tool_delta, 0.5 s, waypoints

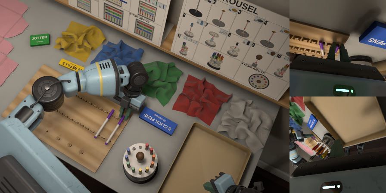R 201 993 141, -39 86 34, 44 50 -75, 0. L -82 1135 434, -26 87 -43, 87 2 -50, 14. Base. Camera 1163, 0 91 42, 100 0 0

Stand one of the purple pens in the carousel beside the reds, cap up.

R500500500500500500501 L501500501500500500486 B500500500
